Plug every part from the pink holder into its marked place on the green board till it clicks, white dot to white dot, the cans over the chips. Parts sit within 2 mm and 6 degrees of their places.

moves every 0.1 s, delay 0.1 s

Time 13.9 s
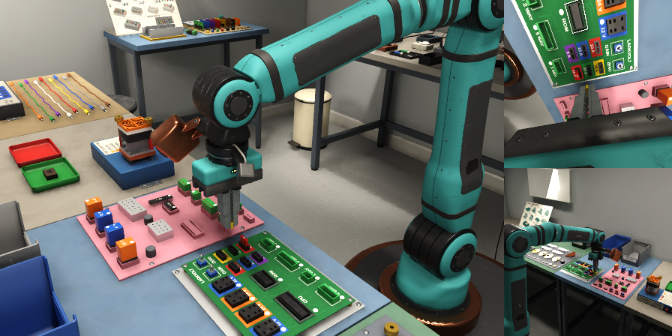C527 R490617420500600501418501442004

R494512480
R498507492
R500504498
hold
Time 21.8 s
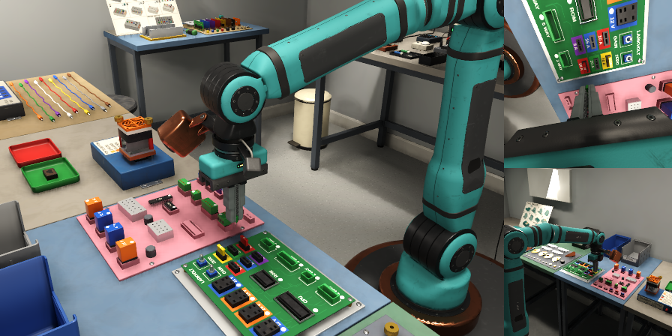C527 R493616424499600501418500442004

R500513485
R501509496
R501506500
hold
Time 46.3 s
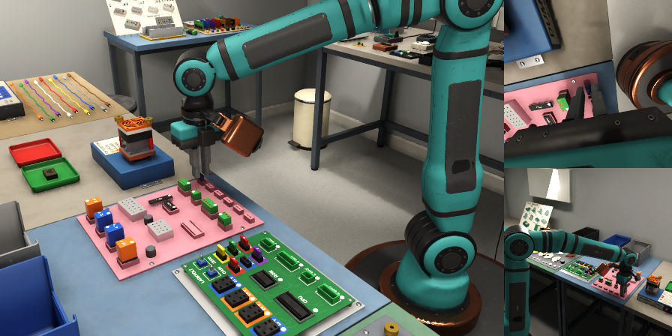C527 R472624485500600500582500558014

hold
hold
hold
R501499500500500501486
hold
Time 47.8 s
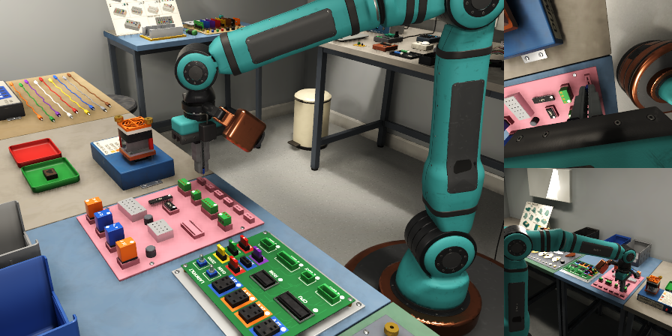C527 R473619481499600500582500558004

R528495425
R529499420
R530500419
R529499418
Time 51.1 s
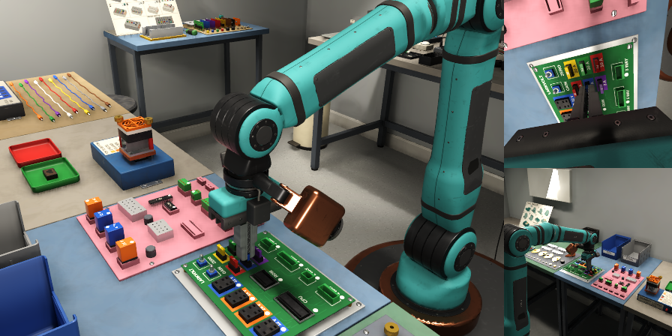C527 R498622408499600500582501558004

R500519501
hold
hold
R500510501
R501505501
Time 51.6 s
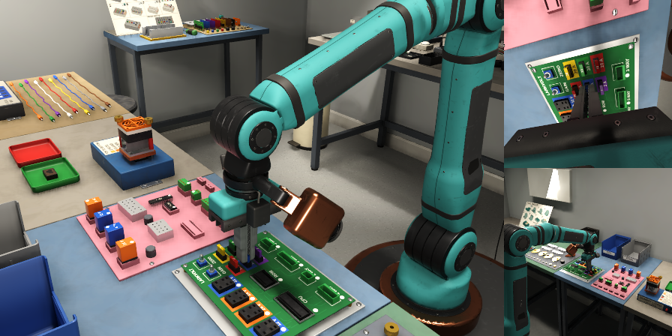C527 R498623408499600500582501558004

R501501501
R501498501
R501497501
hold
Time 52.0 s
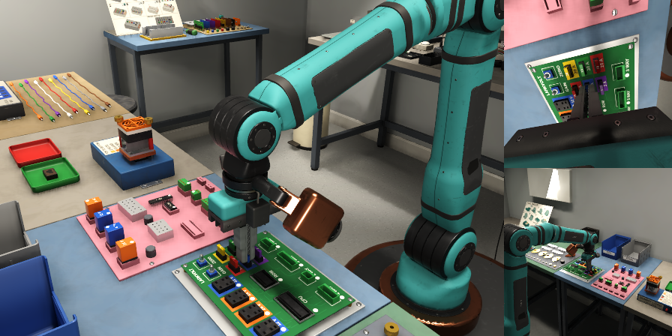C527 R498623408500600500582500558004

hold
R500497501500500500510
hold
hold
hold
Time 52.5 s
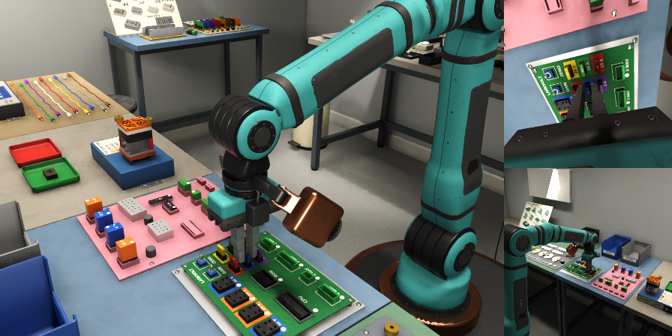C527 R498623408500600500582500558014

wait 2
R501497501
R501493501
R501488502
R498486508
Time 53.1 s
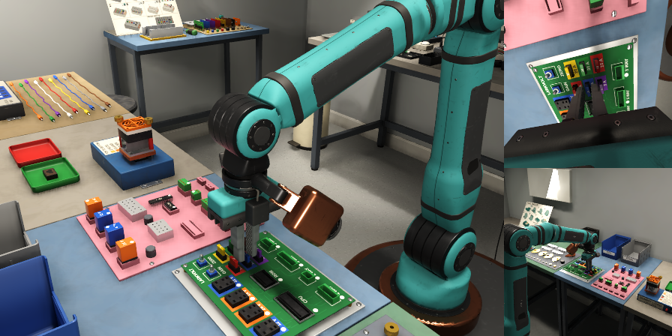C527 R498622408500600500582500558014

R494487517
R486492533
R480495548
R474498561
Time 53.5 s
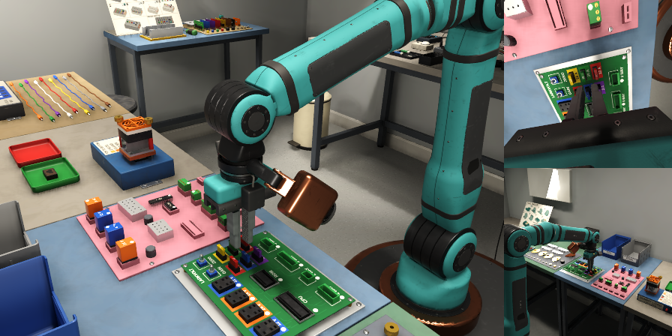C527 R495619414500600500582500558014

R472498567500500500512
R471499570
R471499569
R475500561
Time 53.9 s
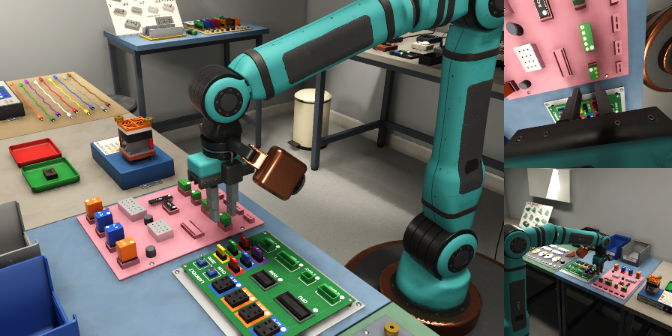C527 R486619435500600499582500558026

R479502550
R487503533
R492504519
R497503508
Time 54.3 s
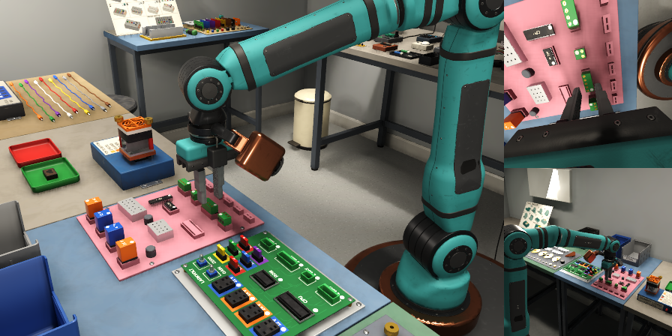C527 R480619451501600499582500558026

R500502503
hold
R501500500
hold
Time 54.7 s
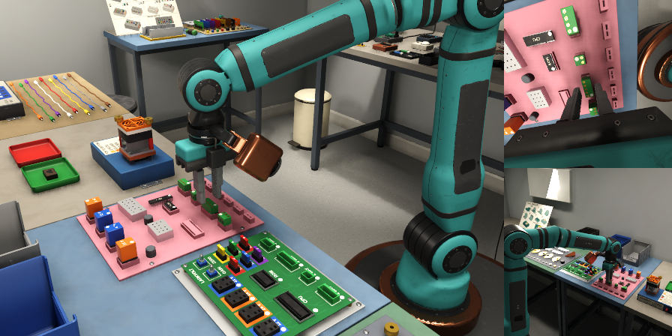C527 R479620452500600500582500558026

hold
hold
hold
R501498499
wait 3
R501502500
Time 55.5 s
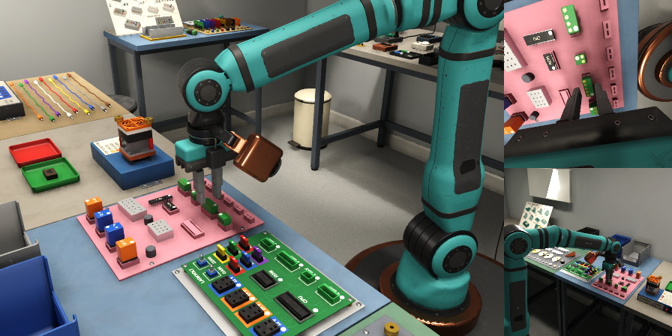C527 R479620452500600500582500558026

R502505501
R502509501
R501510501
R501509500
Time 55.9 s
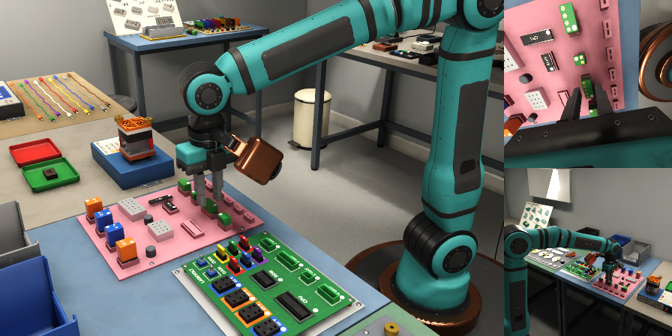C527 R479622452500600500582500558026

R501507500
hold
R501501500
hold
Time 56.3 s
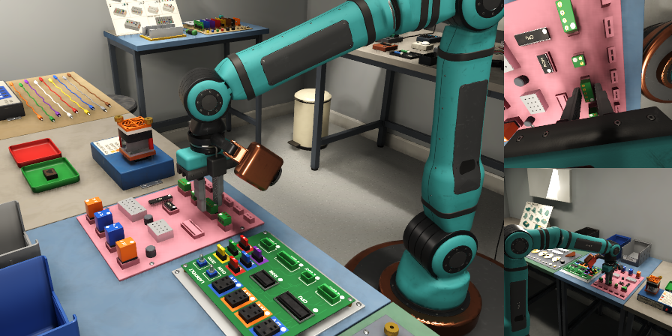C527 R479625452500600500582500558026

R501499500500500501474
hold
hold
R501499500500500500500
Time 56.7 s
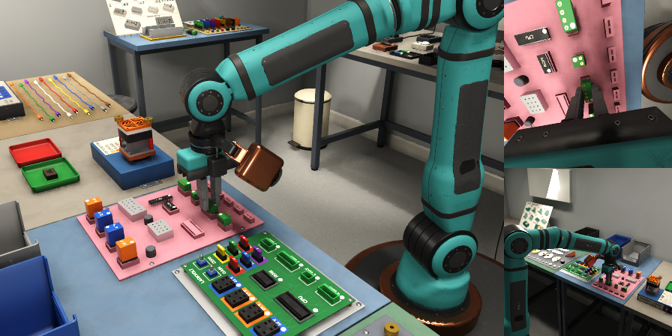C527 R479625452500600500582500558016

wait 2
R501491500
R502482498
R508472491
R517469481
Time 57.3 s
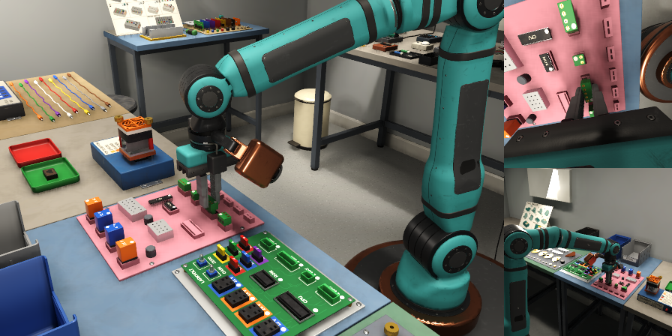C527 R480622451500600500582500558015

R531475466
R542485453
R551494443
R554498438
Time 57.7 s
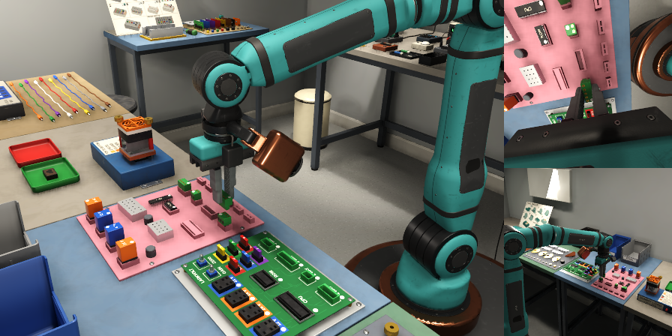C527 R489615440499600501582500558015

R556499437
R555501438
R550504444
R543508452
